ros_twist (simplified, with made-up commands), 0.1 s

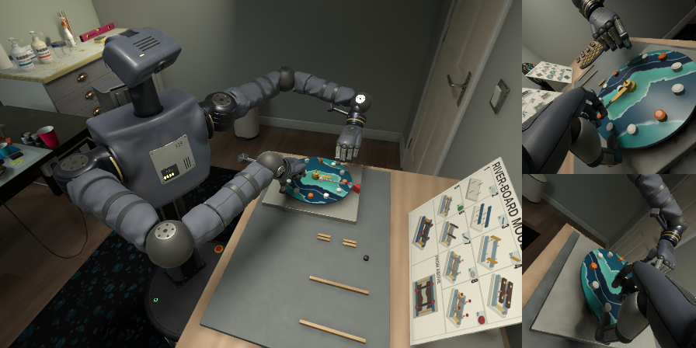R 354 261 94, 0 18 -98, -26 95 18, 27, tips 16 18 106, 16 77 107, 6 44 74, -10 40 66, -21 39 59. L 418 467 84, 10 -20 -97, -26 94 -22, 21, tips 16 -22 106, 17 -72 108, 6 -43 75, -9 -40 65, -22 -39 59. Base. Camera 816 -305 742, -56 53 -64, 72 69 -5

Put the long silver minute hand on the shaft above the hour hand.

right_twist: {linear: {x: 0.102, y: -0.194, z: 0.069}, angular: {x: -0.17, y: -0.01, z: -0.14}}
right_gripper: {position: 0.027}
right_thumb: {thumb_x: 0.000, thumb_y: 0.000, thumb_z: 0.000}
right_index: {index_x: 0.000, index_y: 0.000, index_z: 0.000}
right_middle: {middle_x: 0.000, middle_y: 0.000, middle_z: 0.000}
right_ring: {ring_x: 0.000, ring_y: 0.000, ring_z: 0.000}
right_little: {little_x: 0.000, little_y: 0.000, little_z: 0.000}
left_twist: {linear: {x: 0.048, y: -0.094, z: -0.004}, angular: {x: 0.14, y: 0.29, z: 0.31}}
left_gripper: {position: 0.008}
left_thumb: {thumb_x: 0.000, thumb_y: 0.000, thumb_z: 0.000}
left_index: {index_x: 0.005, index_y: 0.045, index_z: 0.002}
left_middle: {middle_x: 0.000, middle_y: 0.000, middle_z: 0.000}
left_ring: {ring_x: 0.000, ring_y: 0.000, ring_z: 0.000}
left_little: {little_x: 0.000, little_y: 0.000, little_z: 0.000}
cmd_vel: {linear: {x: 0.000, y: 0.000}, angular: {z: 0.00}}
